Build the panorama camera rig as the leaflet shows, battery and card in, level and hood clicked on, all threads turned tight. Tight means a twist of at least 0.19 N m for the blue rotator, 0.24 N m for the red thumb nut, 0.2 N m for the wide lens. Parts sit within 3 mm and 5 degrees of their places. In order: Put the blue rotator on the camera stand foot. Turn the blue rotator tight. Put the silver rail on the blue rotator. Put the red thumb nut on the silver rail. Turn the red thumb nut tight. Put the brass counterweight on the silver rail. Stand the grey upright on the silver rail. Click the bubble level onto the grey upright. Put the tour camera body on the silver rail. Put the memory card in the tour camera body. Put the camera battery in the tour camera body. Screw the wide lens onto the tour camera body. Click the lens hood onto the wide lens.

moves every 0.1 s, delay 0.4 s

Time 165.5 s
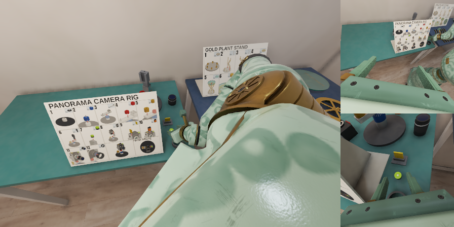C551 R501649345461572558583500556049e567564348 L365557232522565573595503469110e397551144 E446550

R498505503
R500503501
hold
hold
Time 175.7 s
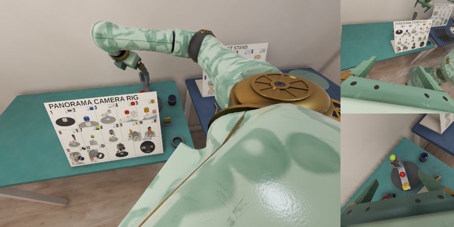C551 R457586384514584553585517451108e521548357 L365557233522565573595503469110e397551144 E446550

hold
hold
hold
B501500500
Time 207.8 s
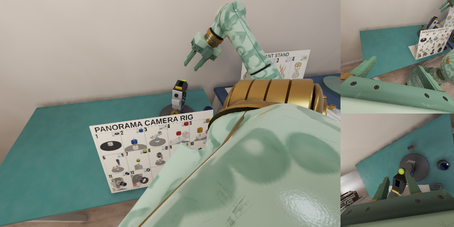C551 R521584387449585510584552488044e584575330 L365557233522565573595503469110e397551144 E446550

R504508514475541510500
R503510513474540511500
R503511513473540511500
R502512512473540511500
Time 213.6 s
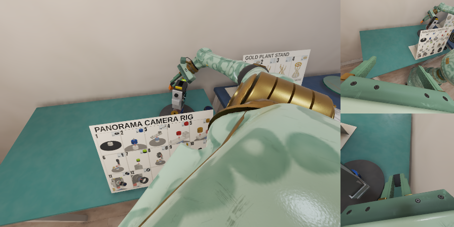C551 R498618405425566493452454574017e569570344 L365557233522565573595503469110e397551144 E446550

R474466496534469496500
R476471496532470494500
R478475497531472492500
R479478497529473490500
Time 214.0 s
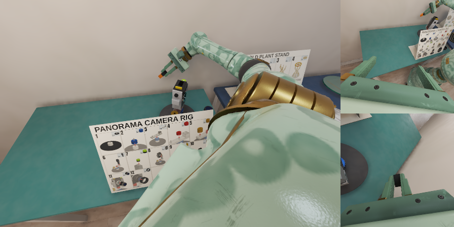C551 R486600403426567493433428516017e567566347 L365557233522565573595503469110e397551144 E446550

R480482497527473488500
R480485497525473487500
R481488498524473487500
R482489497522473486500
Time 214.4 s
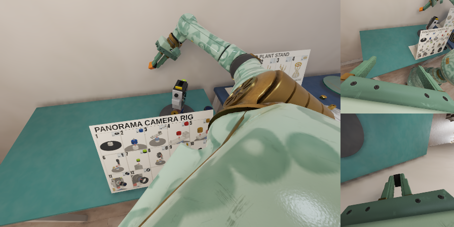C551 R476589401437578498431443456017e559564351 L365557233522565573595503469110e397551144 E446550

R483490497520473484500
R484491497519473483500
R484492497518473483500
R484492497517473483500
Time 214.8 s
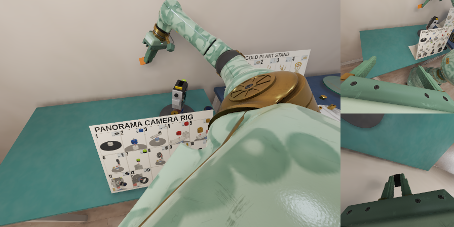C551 R468584400453588506449478417017e547563354 L365557233522565573595503469110e397551144 E446550

R485493497516472482500e466496500
R486493497515472481500e466496499
R486493496514473481500
R486492497513473480500
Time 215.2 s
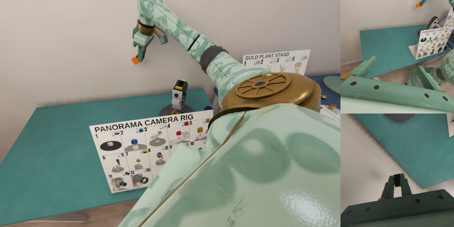C551 R462581399471595516484511402017e533561356 L365557233522565573595503469110e397551144 E446550

R487492497512472479500
R487491497512472479500
R488490496512472479500
R488489496511473479500e483488498
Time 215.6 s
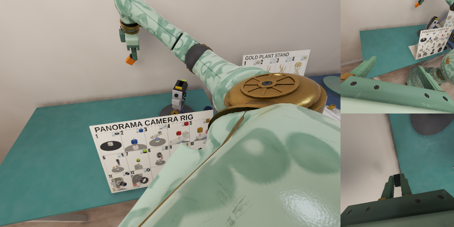C551 R456578398490595528529530409017e520559355 L365557233522565573595503469110e397551144 E446550

R489489496510473478500e488484499
R490488497510473477500e490484499
R490488497510475479500e491487499
R491490497509478482500
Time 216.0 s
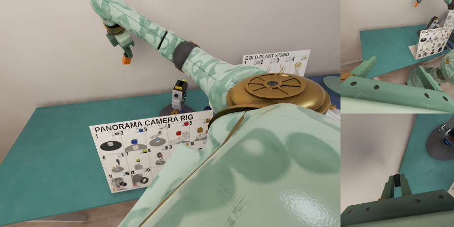C551 R450574396504590543571528435017e511556354 L365557233522565573595503469110e397551144 E446550

R494492498506484487500
R497495499504490491500
R498497499502495495500
hold
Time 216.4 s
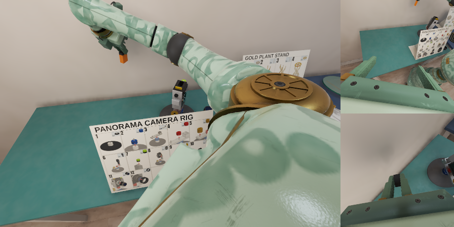C551 R446570395512580559594509469017e507551353 L365557233522565573595503469110e397551144 E446550

hold
hold
hold
B493499498
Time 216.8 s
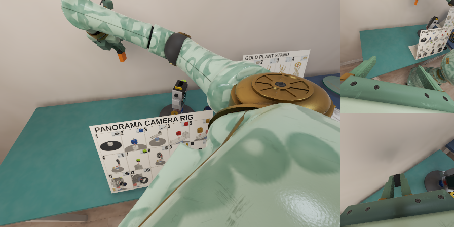C551 R445569395513576563598501478017e506551353 L365557233522565573595503469110e397551144 E446550

B480498493
B465496488
B453495485
B444494482
B439494480
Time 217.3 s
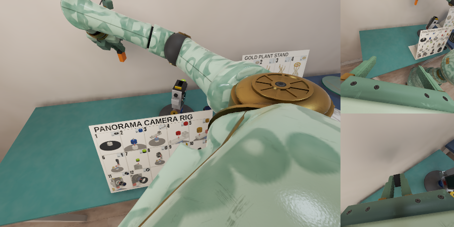C551 R445569395514577563597501478017e508551352 L365558232523565573595502468110e398551143 E446550

B438494480
B441495482
B449495484
B460496487
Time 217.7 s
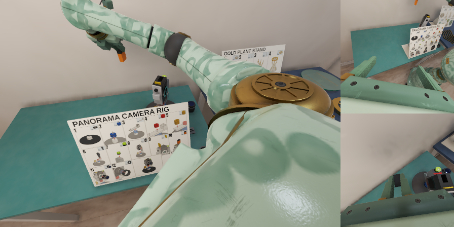C551 R445569395513577563598502478017e506551353 L365557233522565573595503469110e397551144 E446550

B473497491
hold
hold
hold
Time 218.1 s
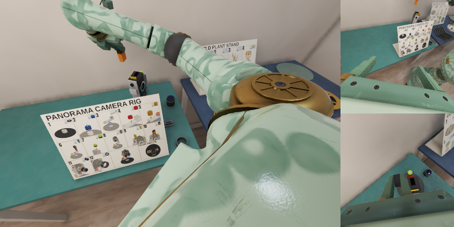C550 R444568395513576563598502478017e505551353 L365557233522565573595503469110e396551144 E446550

hold
hold
R499505500501499501500
R495513501
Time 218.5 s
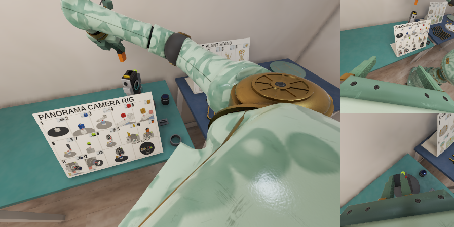C551 R445569395513577563598501478017e507551352 L365557233522565573595503469110e397551144 E446550

R492521502501499501500
R491524502
R493523501500501500500
R495516501499501499500
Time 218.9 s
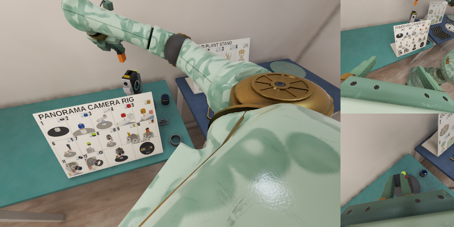C551 R444571395512576564598502479017e506552352 L365557233522565573595503469110e397551144 E446550

R497508500499501499500
hold
hold
R501499500
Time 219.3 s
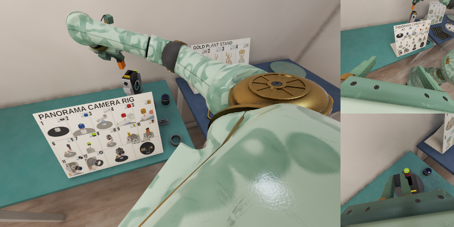C551 R440580396513576563597502478017e503556351 L365557233522565573595503469110e397551144 E446550

hold
hold
hold
hold
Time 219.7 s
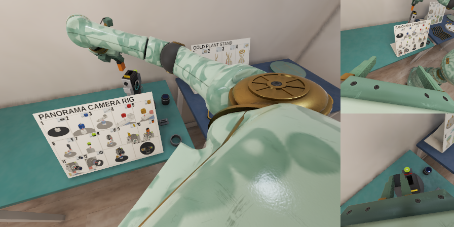C551 R440581396513577563597502477017e503556350 L365557233522565573595503469110e397551144 E446550

hold
R501499499
hold
R501500499
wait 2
R510500498
R519501495499500500500
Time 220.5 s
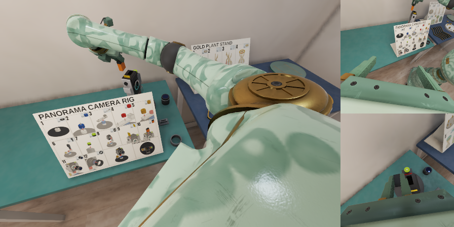C551 R440581396513577563597502477017e503556350 L365557233522565573595503469110e397551144 E446550

R522502495
R518502496
R511502498
R506502498499500500500
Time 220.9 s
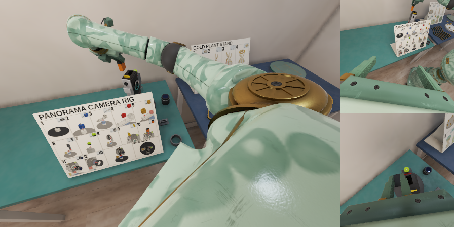C551 R443581395513576563597502477017e507557352 L365557233522565573595503469110e397551144 E446550

R503503499
R502505500
R501506500
R500505500
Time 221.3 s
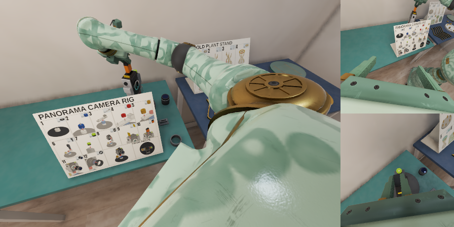C551 R449582394513577562597502477017e512558354 L365557233522565573595503469110e397551144 E446550

R500505500
R500505499
R501503499
R501501500
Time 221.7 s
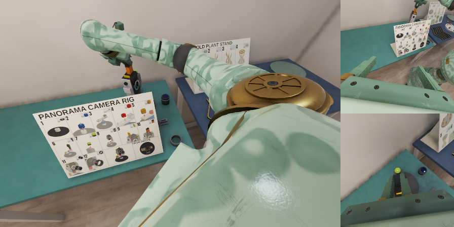C551 R449585394513578562597502477017e513559353 L365557233522565573595503469110e397551144 E446550

hold
hold
R500501500
R500504500
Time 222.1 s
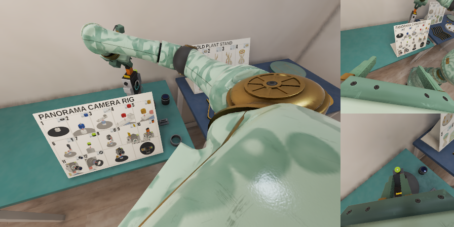C551 R449586394513577562597502477017e513560353 L365557233522565573595503469110e397551144 E446550

R500509499
R500512499
R501513500
R501512500
R501510500
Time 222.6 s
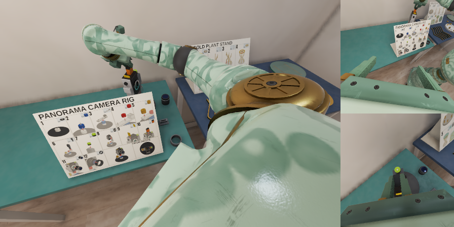C551 R449588394513578562597502477017e513561353 L365557233522565573595503469110e397551144 E446550

R500506500
R500503500
R500502500500500500511
hold
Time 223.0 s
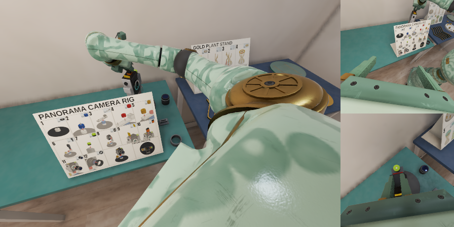C551 R449593394513578562597502477017e514563353 L365557233522565573595503469110e397551144 E446550

hold
hold
R501496498
R500490497500500501500
